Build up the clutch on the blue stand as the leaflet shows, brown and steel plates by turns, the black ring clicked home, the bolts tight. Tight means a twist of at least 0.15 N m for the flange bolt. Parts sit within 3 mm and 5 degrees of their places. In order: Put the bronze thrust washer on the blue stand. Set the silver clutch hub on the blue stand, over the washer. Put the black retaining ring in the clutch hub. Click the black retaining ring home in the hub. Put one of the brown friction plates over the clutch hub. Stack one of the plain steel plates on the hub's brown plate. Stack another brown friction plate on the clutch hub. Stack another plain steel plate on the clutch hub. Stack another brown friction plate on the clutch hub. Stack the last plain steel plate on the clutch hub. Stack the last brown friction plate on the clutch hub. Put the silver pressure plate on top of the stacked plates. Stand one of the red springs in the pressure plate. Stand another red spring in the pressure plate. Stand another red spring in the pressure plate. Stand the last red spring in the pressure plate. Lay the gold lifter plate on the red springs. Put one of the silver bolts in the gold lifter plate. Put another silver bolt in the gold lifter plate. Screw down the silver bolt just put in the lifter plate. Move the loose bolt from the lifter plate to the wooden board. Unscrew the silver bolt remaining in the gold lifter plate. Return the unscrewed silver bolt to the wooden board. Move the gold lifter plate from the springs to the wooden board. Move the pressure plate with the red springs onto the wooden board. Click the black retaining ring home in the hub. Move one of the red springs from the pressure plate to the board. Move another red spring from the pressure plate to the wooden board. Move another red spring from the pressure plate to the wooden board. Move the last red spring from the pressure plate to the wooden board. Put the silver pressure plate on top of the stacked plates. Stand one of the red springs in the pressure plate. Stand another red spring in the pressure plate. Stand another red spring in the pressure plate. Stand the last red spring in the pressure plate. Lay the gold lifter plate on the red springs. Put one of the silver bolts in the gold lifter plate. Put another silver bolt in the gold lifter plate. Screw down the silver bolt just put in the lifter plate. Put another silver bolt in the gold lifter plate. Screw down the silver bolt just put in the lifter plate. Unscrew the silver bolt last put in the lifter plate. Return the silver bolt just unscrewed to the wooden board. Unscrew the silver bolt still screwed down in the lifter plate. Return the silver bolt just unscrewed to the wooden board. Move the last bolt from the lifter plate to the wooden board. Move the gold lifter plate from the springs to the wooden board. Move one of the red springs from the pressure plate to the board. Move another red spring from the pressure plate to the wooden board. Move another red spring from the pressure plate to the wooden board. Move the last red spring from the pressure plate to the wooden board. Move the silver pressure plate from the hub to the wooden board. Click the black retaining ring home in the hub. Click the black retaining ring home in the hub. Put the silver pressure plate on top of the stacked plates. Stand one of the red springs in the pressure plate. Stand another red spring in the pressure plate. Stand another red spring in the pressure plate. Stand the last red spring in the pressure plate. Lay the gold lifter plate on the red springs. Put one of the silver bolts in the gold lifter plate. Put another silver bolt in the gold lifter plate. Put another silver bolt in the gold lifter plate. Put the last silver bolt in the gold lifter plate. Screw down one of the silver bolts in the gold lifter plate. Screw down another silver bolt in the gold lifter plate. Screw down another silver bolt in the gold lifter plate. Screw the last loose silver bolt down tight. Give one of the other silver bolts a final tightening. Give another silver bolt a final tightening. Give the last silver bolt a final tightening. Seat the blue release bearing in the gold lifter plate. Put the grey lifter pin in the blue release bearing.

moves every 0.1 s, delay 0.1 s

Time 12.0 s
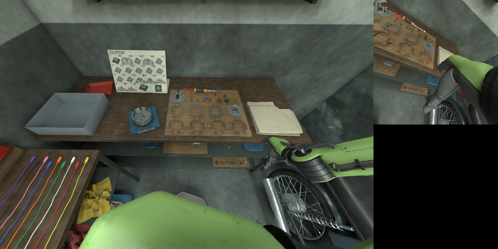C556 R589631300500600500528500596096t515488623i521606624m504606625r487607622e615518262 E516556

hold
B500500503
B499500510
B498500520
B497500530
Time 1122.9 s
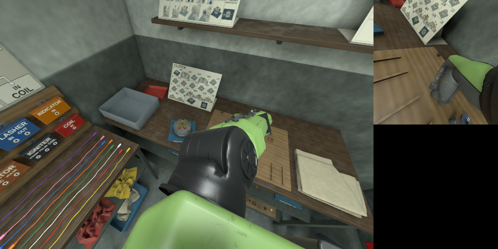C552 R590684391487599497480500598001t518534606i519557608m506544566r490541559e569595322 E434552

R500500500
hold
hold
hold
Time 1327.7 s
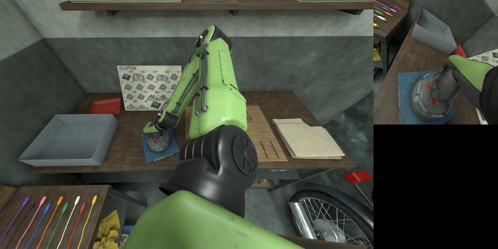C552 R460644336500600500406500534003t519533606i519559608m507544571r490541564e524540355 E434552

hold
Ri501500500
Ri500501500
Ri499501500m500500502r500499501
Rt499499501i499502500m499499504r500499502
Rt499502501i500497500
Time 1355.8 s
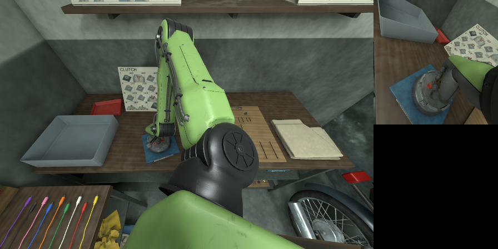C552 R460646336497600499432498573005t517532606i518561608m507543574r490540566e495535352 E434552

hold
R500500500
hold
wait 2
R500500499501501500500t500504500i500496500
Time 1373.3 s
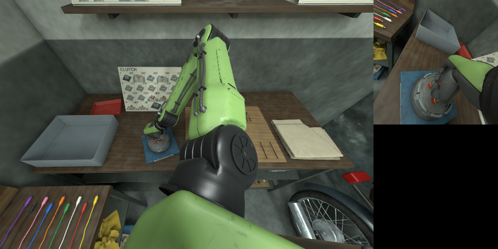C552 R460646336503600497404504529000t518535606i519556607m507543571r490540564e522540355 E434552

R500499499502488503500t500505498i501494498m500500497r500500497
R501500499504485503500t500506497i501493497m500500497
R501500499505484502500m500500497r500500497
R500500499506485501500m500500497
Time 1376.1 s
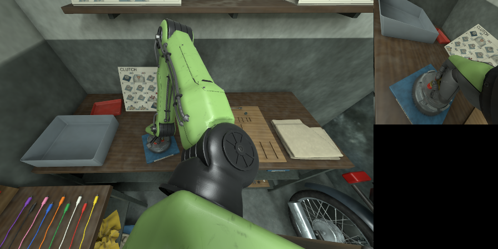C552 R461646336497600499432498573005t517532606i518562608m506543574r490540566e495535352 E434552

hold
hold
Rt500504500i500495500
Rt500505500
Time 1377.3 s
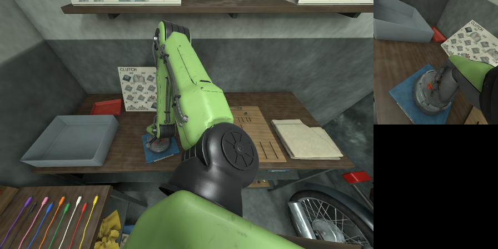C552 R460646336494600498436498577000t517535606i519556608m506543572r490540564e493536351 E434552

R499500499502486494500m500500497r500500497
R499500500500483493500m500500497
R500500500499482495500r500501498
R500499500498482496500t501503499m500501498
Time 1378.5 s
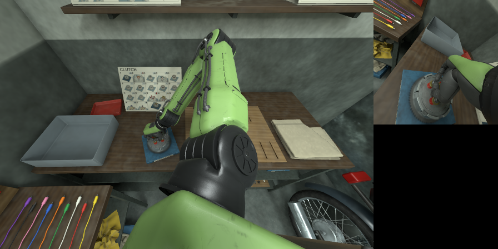C552 R460646336500600500401500513000t517535606i519555608m506545563r490543556e527542355 E434552

R500500499507484501500t501505498i501495498
R500500499504490500500t500502499i500498499
Rt500499500i500501500m500500501
Rt500497500i500503500
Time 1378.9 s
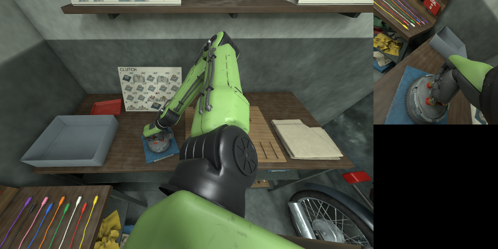C552 R460646336498600508400499495000t517535606i519555608m506545563r490543556e530544354 E434552

Rt500496501i499504500
Rt500497500
Rt500499500i499504500m500499504r500498504
Rm500500506r500497506
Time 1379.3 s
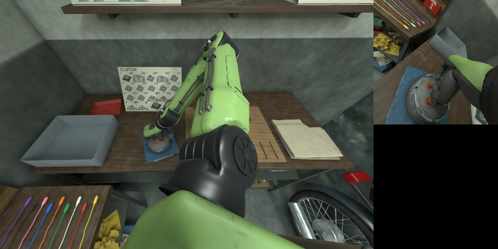C552 R460646336498600508400499495005t517532606i518559608m506545564r490543556e530544354 E434552

Rm500500506r500497507
Rm500500506r500499505
Rm500499504r500500504
Rm500499504
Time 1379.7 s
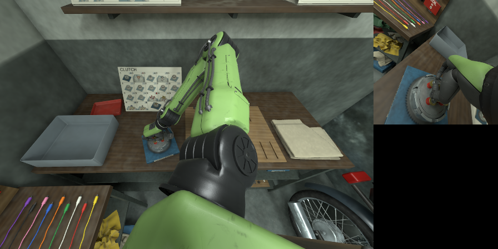C552 R460646336498600508400499495006t517532606i518562608m506544571r490540564e530544354 E434552

Rm500500502
Rm500500501
R500500500499504500500
R500500501497507500500
R500500501496509500500
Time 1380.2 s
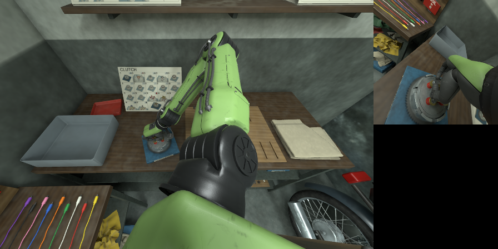C552 R460646336499600507400499497006t517532606i518562608m506544574r490540566e530544354 E434552

R500500500496510499500
R501500500496513498500
R500500500495516498500
R500499500496518497500
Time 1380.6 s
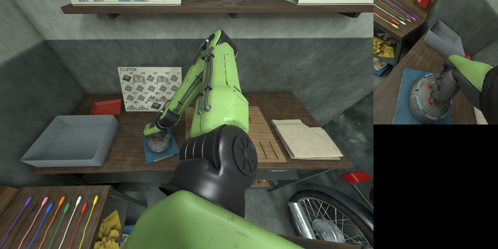C552 R460646336501600501401500513006t517532606i518562608m507544574r490540566e528543355 E434552

R500500500498518496500
R500500500500518497500
R500500500502519498500
R500500500503519499500
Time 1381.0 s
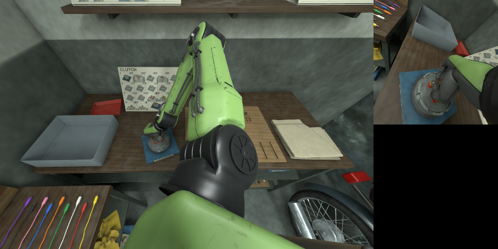C552 R460646336504600497408505539006t517532606i518562608m507544574r490540566e516538355 E434552

R500500499503518501500
R500500499502518503500
R501500499502518505500
R501500500500514505500
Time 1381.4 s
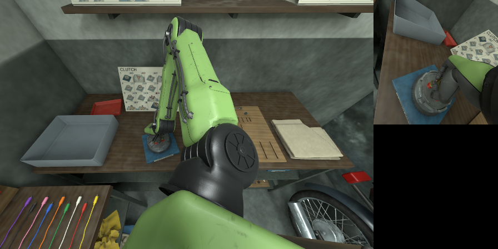C552 R461646336502600499423502563006t517532606i518562608m507544574r490540566e500535353 E434552

R501501500498511504500
R501501500498509504500
R501500500498508504500
R500500500499505502500
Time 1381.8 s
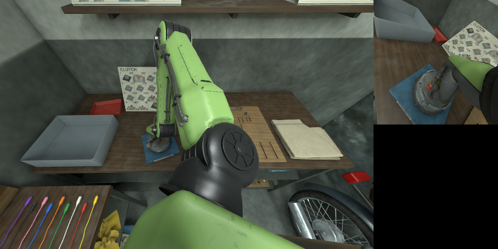C552 R460646336495600498435498576006t517532606i518562608m507544574r490540566e493536351 E434552

hold
R500500499500500500500
Rt501504500i501495499
Rt501505500i501494499
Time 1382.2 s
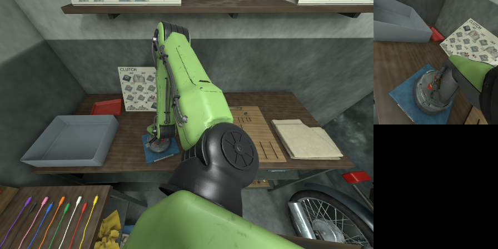C552 R460646336493600497439497579006t517532606i518562608m507544574r490540566e493536351 E434552

hold
R500500500t500502500i501495500
Rt500497500i500500501
Rt500500498i500498498r500500499
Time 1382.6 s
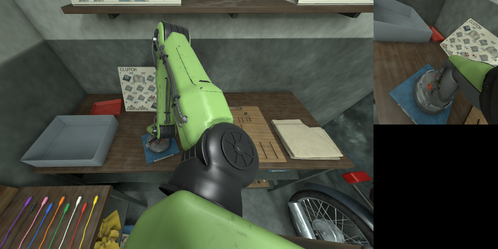C552 R460646336493600497439497579000t518536607i519557608m507544574r490540566e493536351 E434552

Rt500502497i500497497m500500497r500500497
Rt500504498i500496498
Ri501495499m500500497r500500497
Rt500505498i501495498m500500497r500500497
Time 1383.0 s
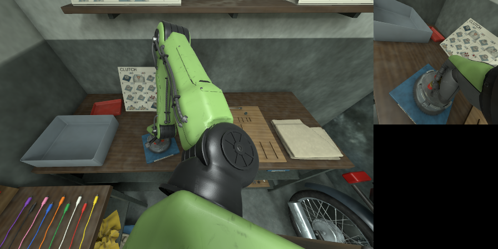C552 R460646336493600497439498579000t518535605i519556607m507544572r490540563e493536351 E434552

Rt501506498i501494497m500500497
Rt501507497i501493497m500500497r500500497
Rt501508496i501493496m500500497
Ri502492496m500500497r500501497
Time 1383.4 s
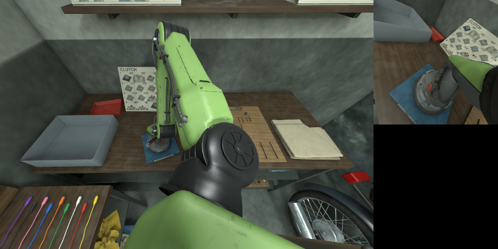C552 R460646336493600497439497579000t518535606i519555608m507544568r490540560e493536351 E434552

hold
R500500500501496498500m500500497r500501498
R500500500502492496500
R499500499502491496500
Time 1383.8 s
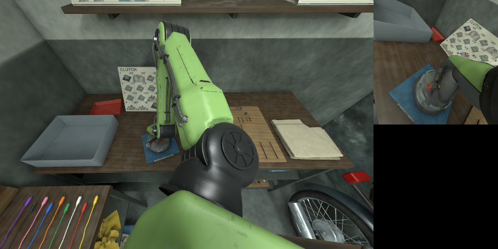C552 R461646336494600498437498578000t518535606i520555608m507544565r490541557e493536351 E434552

R499500499502491496500m500501499r500501499
R499500499501491496500
R499500500500491497500
R499499500499490497500
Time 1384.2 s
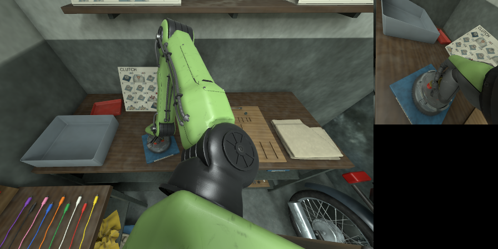C552 R461646336500600500427500568000t518535606i520555608m507545563r490542556e496535352 E434552

R500499500499489497500
R500500500498487497500
R500500500497483498500
R500499500497481500500
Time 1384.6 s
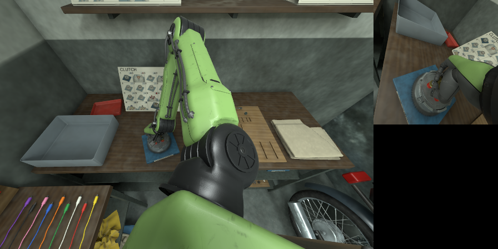C552 R460646336505600499417505555000t518535606i520555608m507545563r490542556e504535353 E434552

R500499500498481502500
R501499499500481504500
R500499499502481504500
R500500499503485503500
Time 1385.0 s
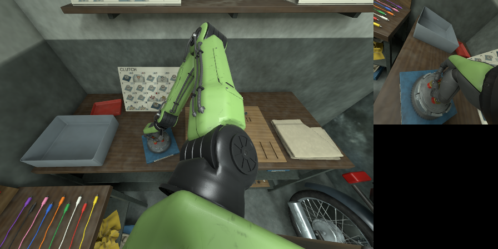C552 R460646336503600497404504529000t518535606i520555608m507545563r490542556e522540355 E434552

R500500499503489502500
R500500499504490501500
R500500499504491501500
R500500499504491501500
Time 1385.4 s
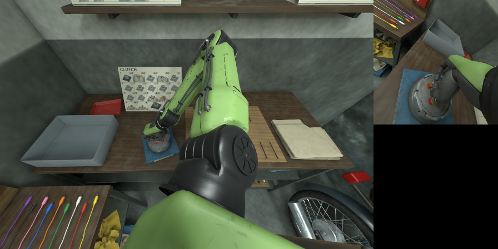C552 R460646336500600503400500510000t518535606i520555608m507545563r490542556e529543355 E434552

R500500499504491500500
R500500499504491500500
R500500499504491500500t501506497i500493496r500501500
R501500499503495500500t501502499i500498499r500501500
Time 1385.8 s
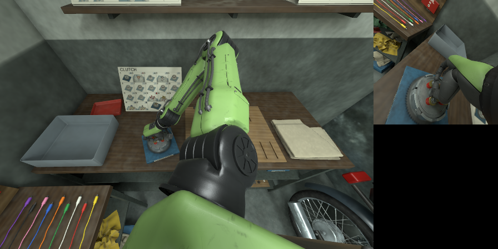C552 R460646336499600508400499496000t518535606i520555608m507545563r490542556e530544354 E434552

Rt500499500i500501500r500499500
Rt500498500i500502500r500499500
Rt500495502i500504500
Rt500497500
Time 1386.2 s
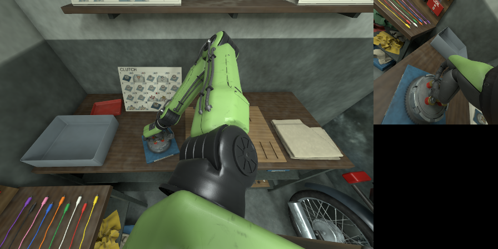C552 R460646336498599511400499491001t518535606i520556608m507545563r490542556e530544354 E434552

Rt500499500i500504500m500499503r500499502
Ri499503500m500499507r500499505
Rm500498507r500499505
R500500500498503500500i499501500m500499507r500499506
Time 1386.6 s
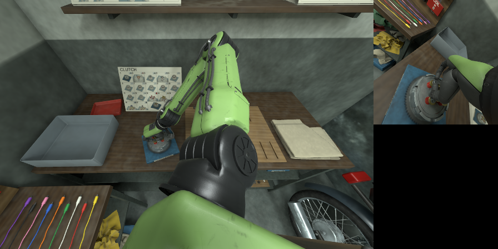C552 R460646336498599511400499492005t518532606i520561608m507544566r490541558e530544354 E434552

R500500500496507500500i499500499m500500505r500499505
R500500501496509500500r500500504
R500499500496510500500i499500500
R500499500496510500500r500500501
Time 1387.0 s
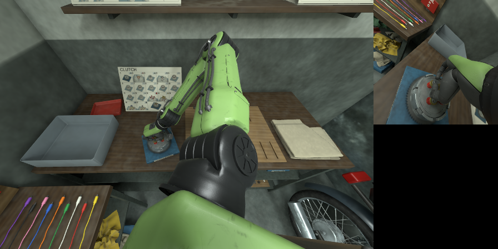C552 R460646336499600507400499500005t518532606i518561608m507543573r490540565e530544354 E434552

R500500500496509499500
R500500500496509499500
R500500501497510499500
R500500500497513498500
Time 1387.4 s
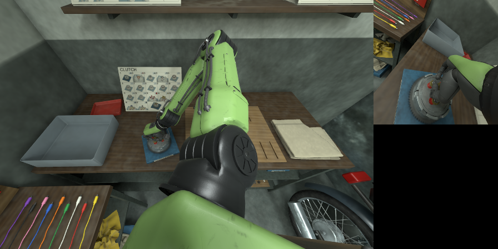C552 R460646336500600501401500515005t518532606i518562608m507543574r490540566e528543355 E434552

R500500500498517496500
R500500500499519496500
R499500499501518497500
R499500500501511499500
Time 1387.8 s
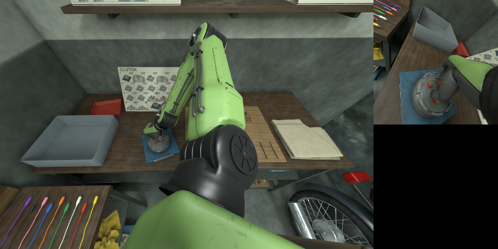C552 R460646336504600497407505537005t518532606i518562608m507543574r490540566e517538355 E434552

R500500500
R501500500500501500500
hold
hold
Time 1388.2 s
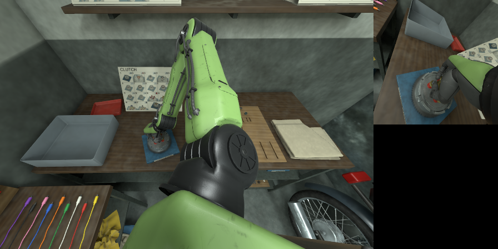C552 R460646336505600497412506547005t518532606i518562608m507543574r490540566e511536354 E434552

R500500500502508500500
R501500500503515501500
R500500499502515502500
R500500499501511503500
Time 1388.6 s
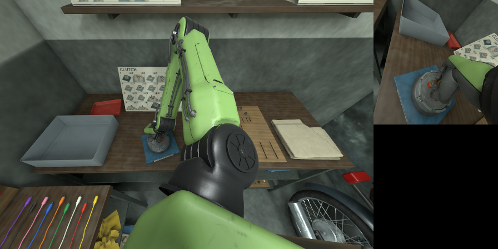C552 R460646336504600499418504557005t518532606i518562608m507543574r490540566e504535353 E434552

R501500500501509503500
R501500500501509503500
R501501499500509503500
R500501499499509504500
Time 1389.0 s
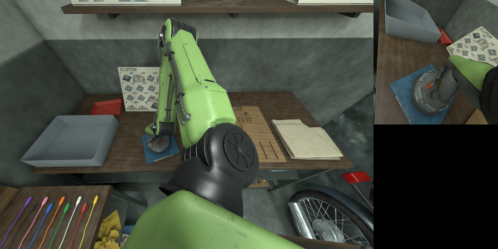C552 R460646336499600500427500569005t518532606i518562608m507543574r490540566e496535352 E434552

R500501500498510504500
R501500500498509504500
R501500500498505503500
hold
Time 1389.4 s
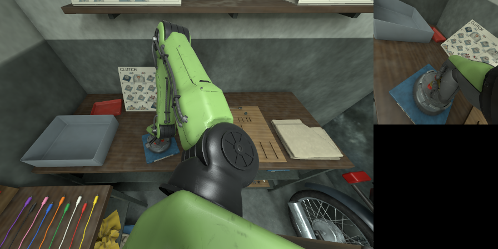C552 R461646336493600498438497578005t518532606i518562608m507543574r490540566e493536351 E434552

R500500500500500500500
Rt500504500i501496500
Rt500505500i501495500
Ri501495500
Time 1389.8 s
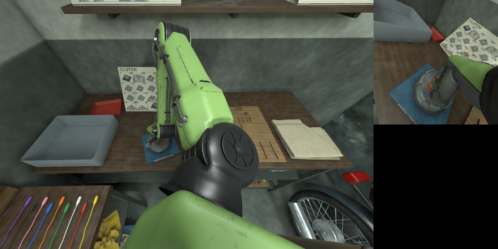C552 R461646336492600497439498579004t518533606i518561608m507543574r490540566e493536351 E434552

Ri500495500
Rt500497500i500497500
Rt500499499i500497498
Rt500502498i501497497m500500498r500500498
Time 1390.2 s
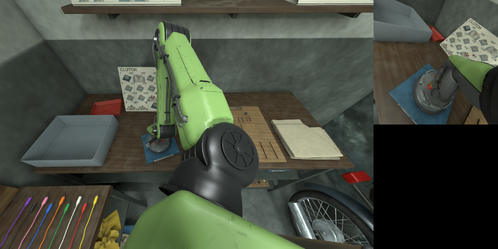C552 R461646336493600497439498579000t518535607i518556609m507543574r490540566e493536351 E434552

Rt500504498i501496497m500500497r500500497
Ri501496498m500500497
Rt500504498i501495498m500500497r500500497
Rt500505498m500500497r500500497
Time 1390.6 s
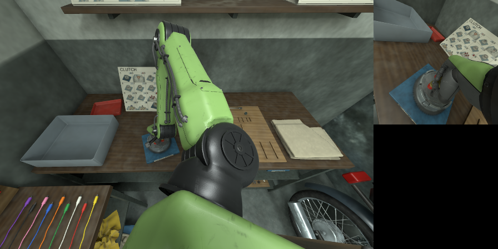C552 R461646336493600497439498579000t518535606i519555607m507544571r490540563e493536351 E434552

R500500500501496498500t501506497i501494497m500500497
R499500500502492496500t501507497i501493497m500500497r500501497
R499500500503491496500
R499500499502491496500t500508496i501492496m500500497r500501498
